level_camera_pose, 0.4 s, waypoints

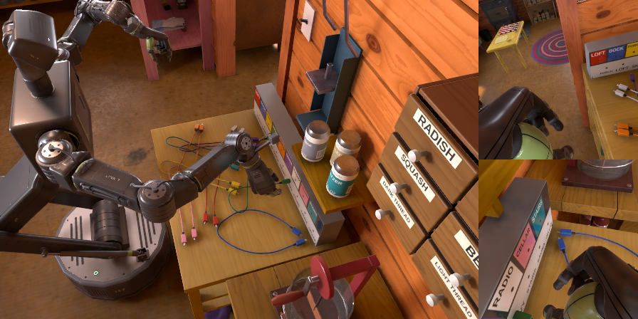R 135 1023 709, 47 80 37, 22 30 -93, 12, tips 15 28 124, 15 66 126, 6 43 74, -10 40 65, -21 39 59. L -273 879 1168, 18 93 -32, -87 0 -50, 12, tips 15 -27 125, 15 -65 125, 6 -44 74, -10 -40 66, -21 -39 59. Base. Camera 1125, 1 78 62, 100 -1 0
R534756427547580537522530407012t500500500i500500500m500500500r500500500l500500500 L432720542518593468413500450012t500500500i500500500m500500500r500500500l500500500 B500500500

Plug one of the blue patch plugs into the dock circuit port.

R539761388552581526540504408012 Li500499500
